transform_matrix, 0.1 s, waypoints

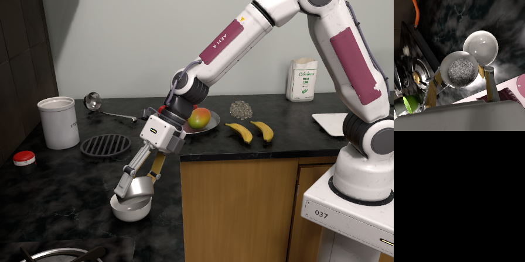R 509 -371 113, 57 -14 -81, -81 -22 -54, 87. Camera 942 208 582, -69 -60 -41, -66 75 0
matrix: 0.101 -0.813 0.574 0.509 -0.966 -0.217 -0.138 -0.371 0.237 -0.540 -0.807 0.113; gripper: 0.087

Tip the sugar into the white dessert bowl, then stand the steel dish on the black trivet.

matrix: -0.131 -0.782 0.610 0.516 -0.989 0.065 -0.130 -0.378 0.062 -0.620 -0.782 0.115; gripper: 0.076
